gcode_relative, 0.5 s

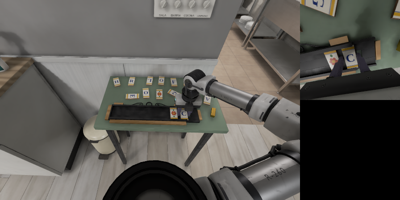R 654 -130 19, 0 0 -100, 5 -100 0, 40. Camera 247 6 594, 64 5 -77, 8 -100 0

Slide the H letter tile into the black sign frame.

G91 G1 X25.0 Y47.5 Z36.6 A0.1 B-0.1 C2.3 S45.7
